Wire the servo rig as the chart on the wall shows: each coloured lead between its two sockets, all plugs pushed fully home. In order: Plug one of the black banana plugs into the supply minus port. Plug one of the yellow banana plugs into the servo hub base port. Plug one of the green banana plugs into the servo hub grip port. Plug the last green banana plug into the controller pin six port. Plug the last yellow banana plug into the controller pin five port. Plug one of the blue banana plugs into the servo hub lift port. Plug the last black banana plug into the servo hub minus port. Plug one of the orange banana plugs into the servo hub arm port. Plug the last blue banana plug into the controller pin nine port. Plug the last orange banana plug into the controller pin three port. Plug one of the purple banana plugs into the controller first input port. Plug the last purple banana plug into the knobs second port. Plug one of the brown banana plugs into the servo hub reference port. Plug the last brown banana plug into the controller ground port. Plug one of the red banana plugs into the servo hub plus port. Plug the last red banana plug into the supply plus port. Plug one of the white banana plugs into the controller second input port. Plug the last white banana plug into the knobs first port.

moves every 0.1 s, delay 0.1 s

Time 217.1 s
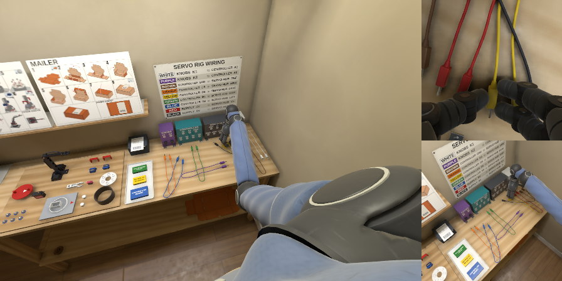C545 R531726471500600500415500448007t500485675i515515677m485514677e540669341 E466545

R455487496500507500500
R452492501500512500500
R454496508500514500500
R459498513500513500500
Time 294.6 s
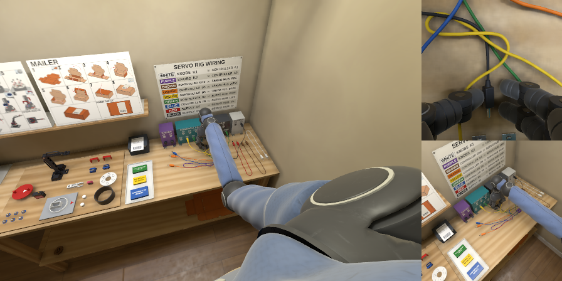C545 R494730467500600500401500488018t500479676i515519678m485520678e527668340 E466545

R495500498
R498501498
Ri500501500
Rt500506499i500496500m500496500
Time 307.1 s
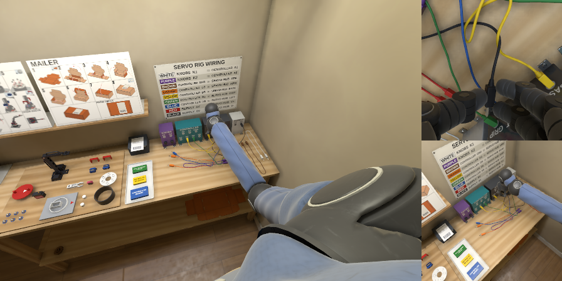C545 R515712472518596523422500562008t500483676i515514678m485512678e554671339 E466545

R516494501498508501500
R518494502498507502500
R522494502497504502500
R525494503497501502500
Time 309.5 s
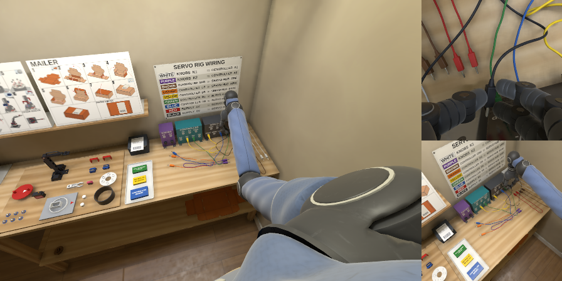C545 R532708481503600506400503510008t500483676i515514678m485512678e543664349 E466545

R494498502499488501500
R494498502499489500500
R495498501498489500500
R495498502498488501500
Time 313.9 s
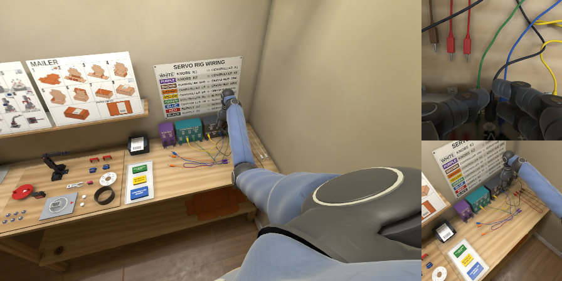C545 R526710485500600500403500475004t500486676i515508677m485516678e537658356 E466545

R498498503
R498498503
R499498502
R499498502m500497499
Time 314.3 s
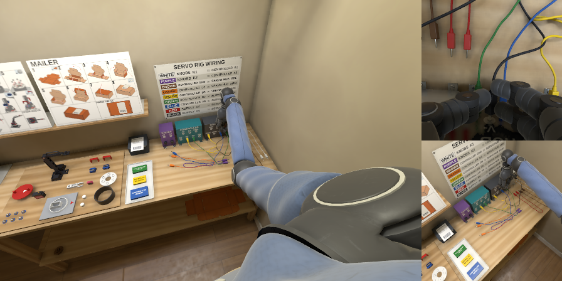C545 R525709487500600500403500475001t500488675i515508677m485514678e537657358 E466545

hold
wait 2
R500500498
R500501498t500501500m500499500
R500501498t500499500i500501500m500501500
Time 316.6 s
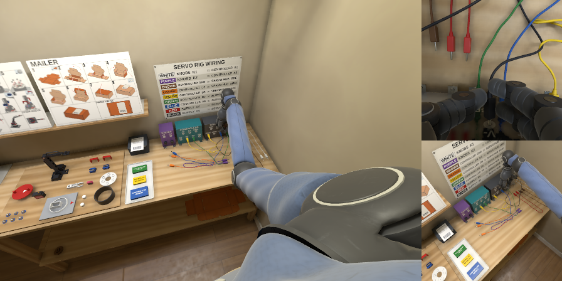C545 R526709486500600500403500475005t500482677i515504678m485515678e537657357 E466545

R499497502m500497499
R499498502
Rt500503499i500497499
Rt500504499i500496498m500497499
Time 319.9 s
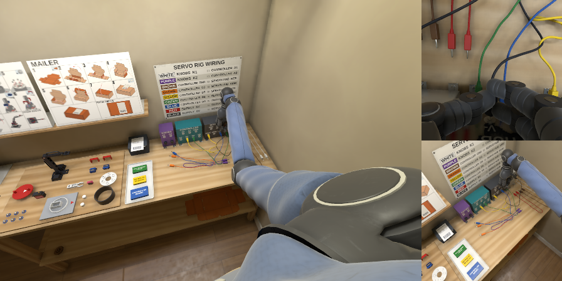C545 R525709487500600499403500475000t500493673i515503677m485511676e537656359 E466545

Rt500500501i500497499m500500501
R499501501t500499501i500498499m500501501
R500502500t500496502i500503500m500502501
R500503498t500492502i500510500m500505501
Rt500490503i500513501m500506502
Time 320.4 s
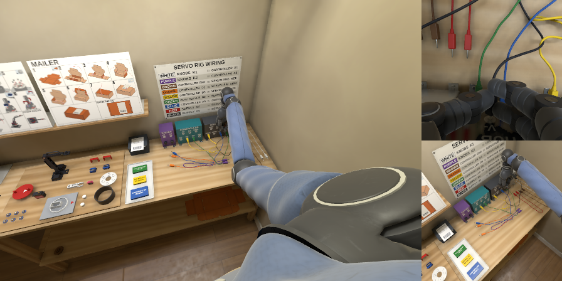C545 R526709487500600499403500475000t500491674i515505677m485512676e537656359 E466545

R500502497t500491502i500513501
R501500493t500493501i500508501m500503501
R501498491i500503500
Rt500499500
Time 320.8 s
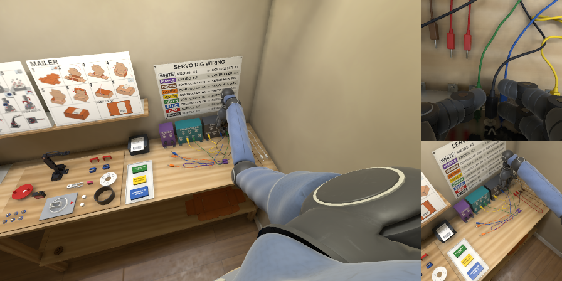C545 R526710485500600500403500475015t500481677i515517678m485518678e537657356 E466545

R500498497t500505500i500495500m500495500
Rt500505500
R500499499t500505500i500495500m500494500
Rt500505500i500495500m500500499
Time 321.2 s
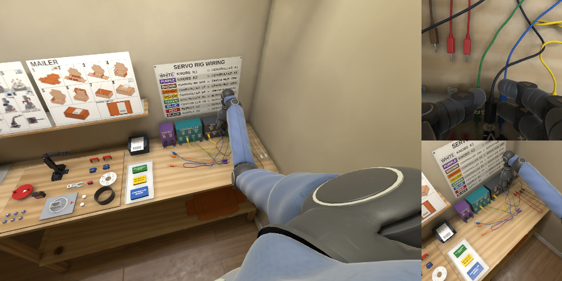C545 R526710484500600500403500475011t500482677i515515678m485517679e537658355 E466545

Rt500501500i500495500
Ri500495500
Rt500499500i500495500
R499498499i500494500
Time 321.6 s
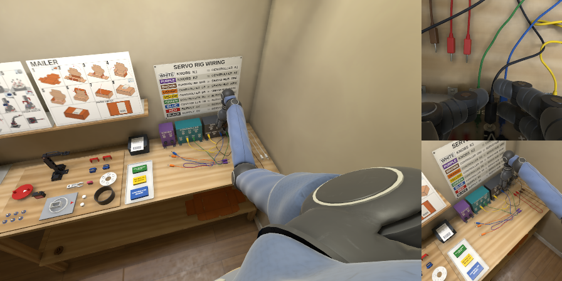C545 R526710484500600500403500475007t500484677i515510678m485518678e537658355 E466545

R499498500i500494500
R499497502t500503499i500497499m500498500
R499497503t500507497i500495497m500496498
R498497504m500495499
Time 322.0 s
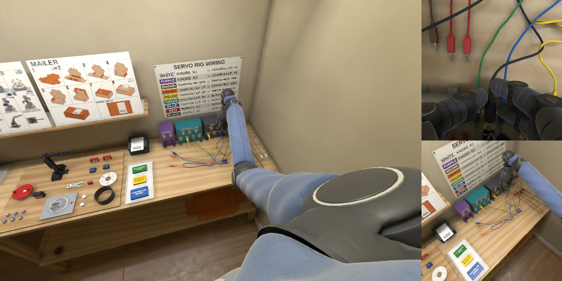C545 R526710485500600500403500475006t500483677i515507679m485517678e537658356 E466545

R498498503t500506498
R498498502
R498498502m500497499
hold
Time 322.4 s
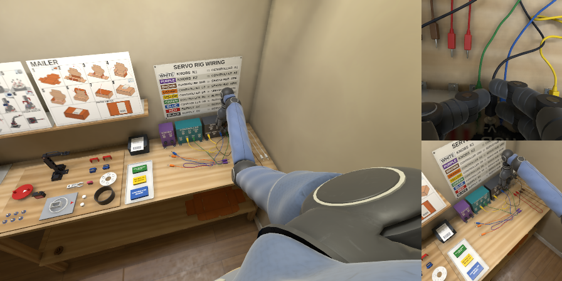C545 R525709487500600499403500475001t500487676i515505678m485516678e537656358 E466545

hold
hold
R500499498i500498499
Rt500499500i500503500m500501500
R500499498t500494501i500510501m500504501
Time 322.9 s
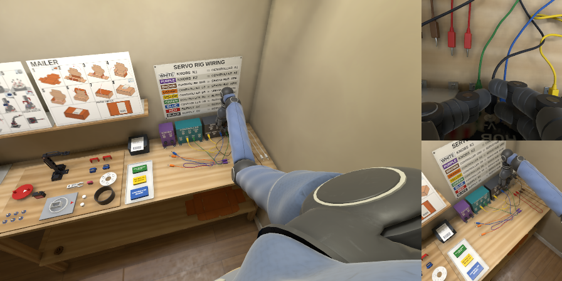C545 R525709487500600500403500475000t500488676i515505677m485514677e537656358 E466545

R500499497t500491501i500514501m500505501
R500500495t500492501i500513501m500505501
R501500494m500504500
R501500493i500503500m500502500
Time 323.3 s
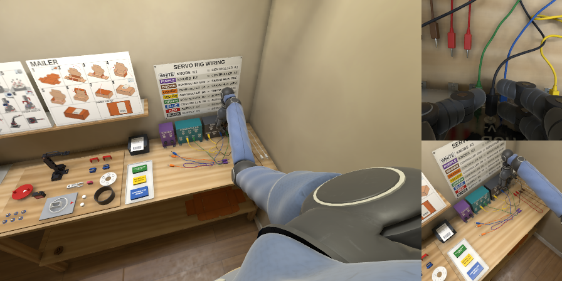C545 R526709486500600500403500475015t500480677i515517678m485518678e537657357 E466545

R501500492
R501500494m500499500
hold
hold
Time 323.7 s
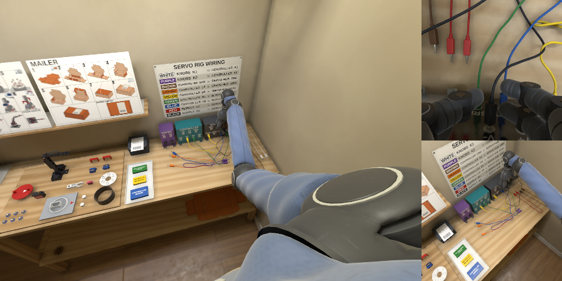C545 R526710484500600500403500475019t500478677i515520678m485520678e537659355 E466545

Rt500506500i500495500m500495500
hold
Ri500495500m500499500
Rt500506500i500495500m500501500
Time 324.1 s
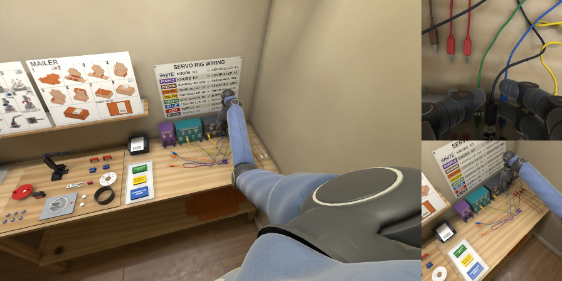C545 R526710484500600500403500475012t500482677i515517678m485518678e537659355 E466545

Rt500505500i500495500
Rt500506500i500495500
Rt500500499i500494500
R499498498i500494499
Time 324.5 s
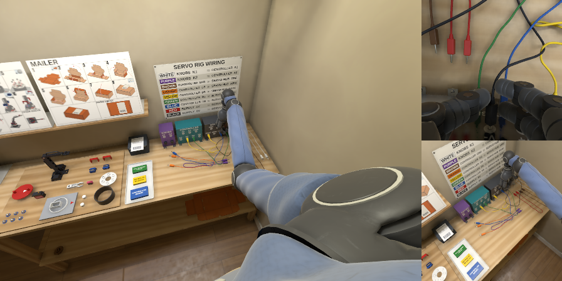C545 R526710484500600500403500475006t500487677i515513679m485519679e537659355 E466545

Ri500493499
Ri500493499
R500498499
Rt500505498i500495497m500495498
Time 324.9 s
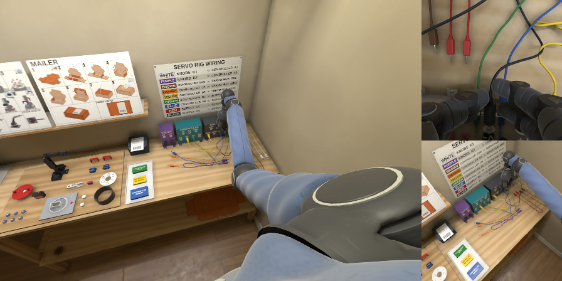C545 R526710484500600500403500475006t500485677i515508679m485519679e537659355 E466545

Rt500513495i500490495m500489496
Rt500519491i500486492m500485494
Rt500522490i500483492m500484494
Rt500516493i500487494m500489496
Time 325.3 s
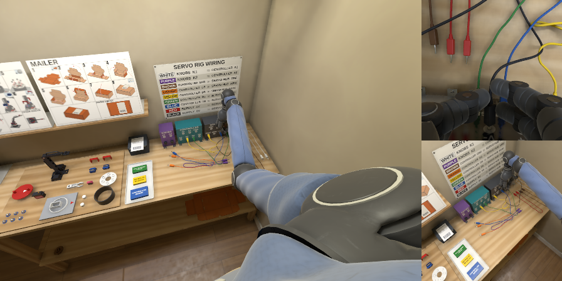C545 R526710484500600500403500475002t500487676i515507678m485515677e537659355 E466545

R499498500t500512494i500490495m500492497
hold
Rt500514494i500488495m500491497
R499498501t500517493i500486494m500488496
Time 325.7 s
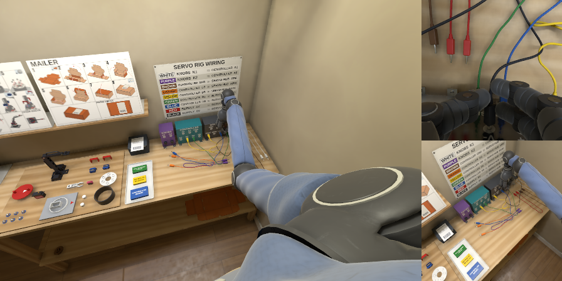C545 R526710484500600500403500475002t500487676i515508678m485515677e537658355 E466545

R499498503t500520491i500484493m500486495
R498497504t500522489i500481491m500484494
R498497506t500524487i500479489m500482492
R497497507t500527485i500477488m500479491
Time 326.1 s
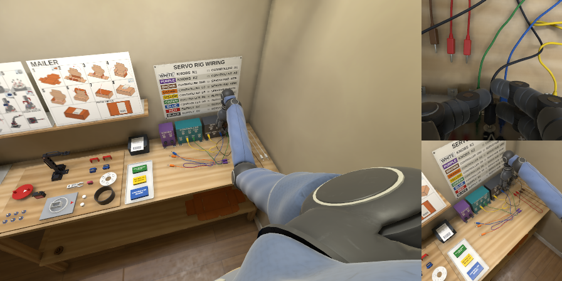C545 R526710485500600499403500475001t500488676i515508678m485515677e537658357 E466545

R497497507
R497497508
R497497507
hold
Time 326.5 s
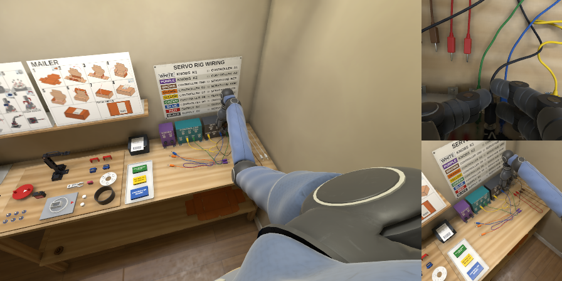C545 R526710486501600499403500475001t500488676i515507678m485515677e537657359 E466545

hold
R498497506t500524487i500479490m500481492
R499497505t500521489i500482491m500484493
Rt500519491i500484493m500486495
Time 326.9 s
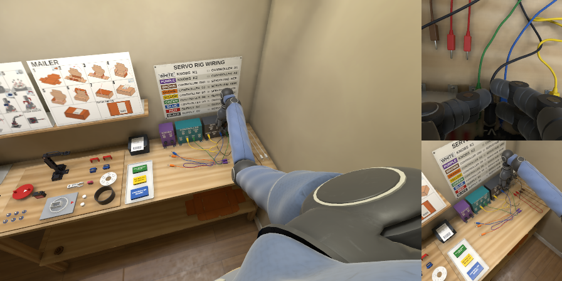C545 R526710487501600499403500475001t500488676i515507678m485515677e537656359 E466545

R500498503t500517492i500485493m500487495
R499498503t500516493i500486494m500488496
R498498503t500515493m500489496
Ri500487494
Rt500514493
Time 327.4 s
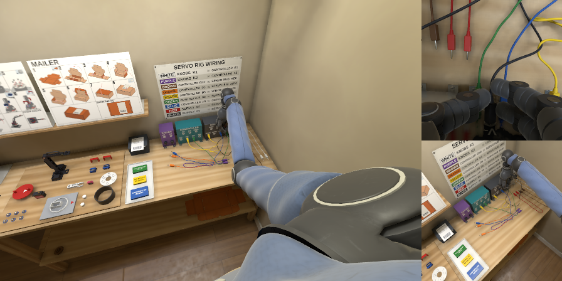C545 R526710487500600499403500475002t500487676i515508678m485516678e537656359 E466545

Rt500514494m500490496
Ri500488495
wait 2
R499498504t500513494
R499498505
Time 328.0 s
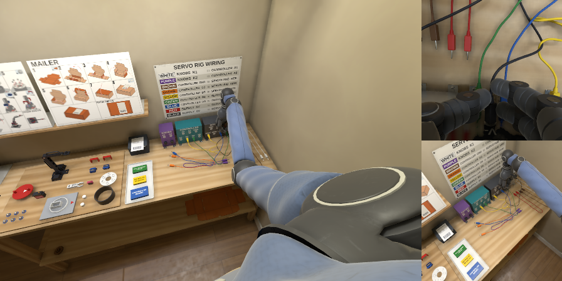C545 R526710487500600499403500475002t500488676i515508679m485516678e537656359 E466545

hold
R498498505
hold
hold
R499498500
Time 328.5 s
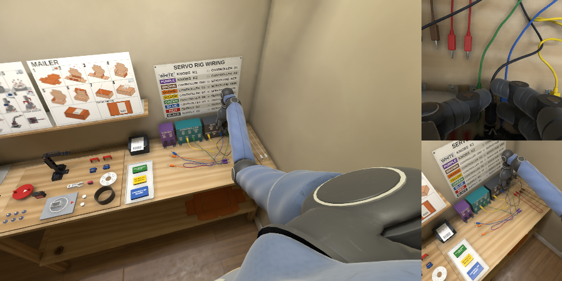C545 R526710487500600499403500475002t500488676i515508679m485516678e537656359 E466545

R501498497
R501499497t500507496i500494496m500493497
Rt500498499i500504498m500499499
Rt500492500i500511499m500503500
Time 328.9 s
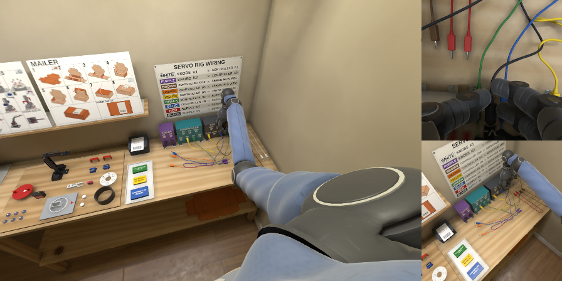C545 R526710486500600499403500475002t500488676i515508678m485516678e538657357 E466545

Rt500491501i500512500m500503501
Rt500492502i500511501m500503501
Rt500497501i500504501
hold
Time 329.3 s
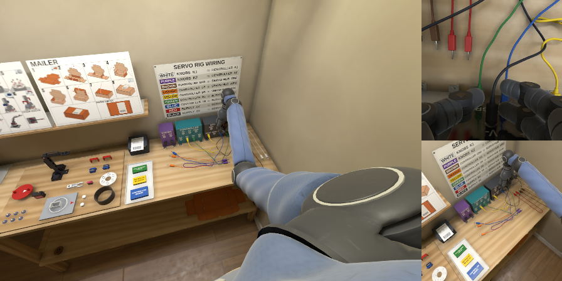C545 R526710486500600500403500475019t500479677i515520678m485520678e537657357 E466545

hold
Rm500499500
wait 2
R500495497
R500484494
R497474490500499500500
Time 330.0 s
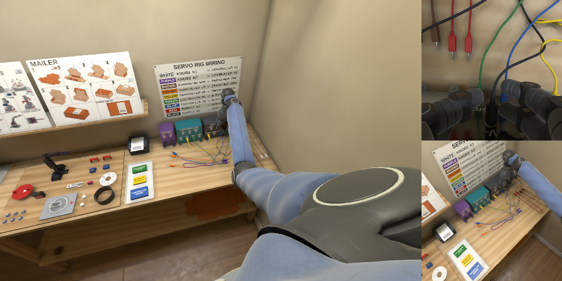C545 R526709485500600500403500475019t500478677i515520678m485520678e537658356 E466545

R481476484500496500500
R464485480500492500500
R452493479500490500500
R450497480500489500500
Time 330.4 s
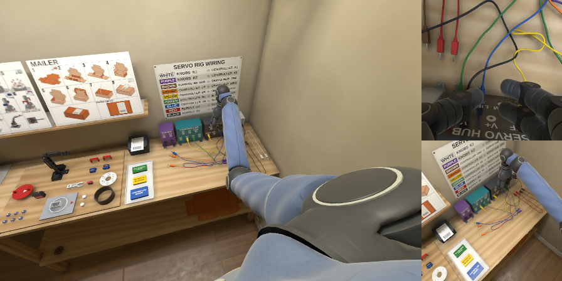C545 R515700478500600501406500467019t500478677i515520678m485520678e531660352 E466545

R449499480499489500500
R449499480499489500500
R449499479500489500500
R449499479500490500500
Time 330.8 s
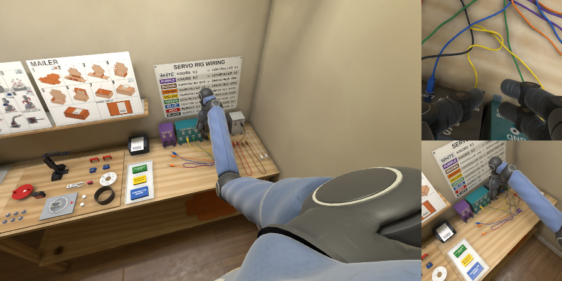C545 R493701470500600500413500451019t500478677i515520678m485520678e522663347 E466545

R449499479500490500500
R449499479500489501500
R449499480500489501500
R449498480500489500500
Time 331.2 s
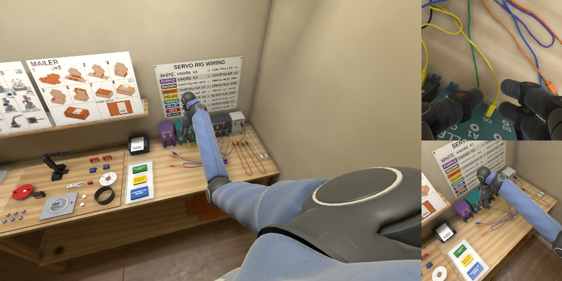C545 R470701461500600501422501438019t500478677i515520678m485520678e512664342 E466545

R449499479500489500500
R451501480500490501500
R455513482499492501500
R463525486499494501500
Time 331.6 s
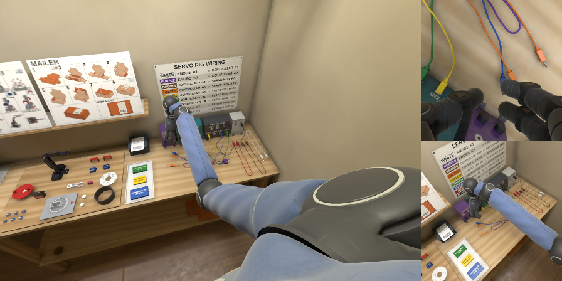C545 R448702453500600501433501426019t500479677i515520678m485520678e503662339 E466545

R475527491500497501500
R487523495
R496513497
hold
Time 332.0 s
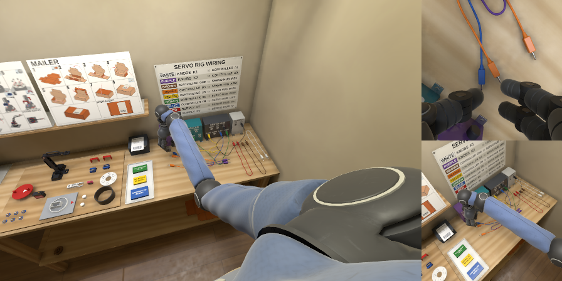C545 R439714449501600500436500423019t500479677i515520678m485520678e502662338 E466545

R500498498
hold
R500499498500499500500
R500500498500496500500
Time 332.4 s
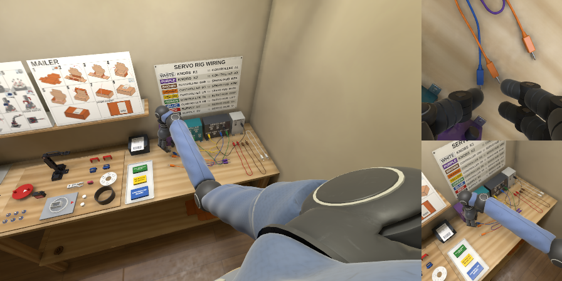C545 R439714449500600500436500423019t500479677i515520678m485520678e502662338 E466545

R499500497500492500500
R498501496500489500500
R498502496501487500500
R498502496501486500500
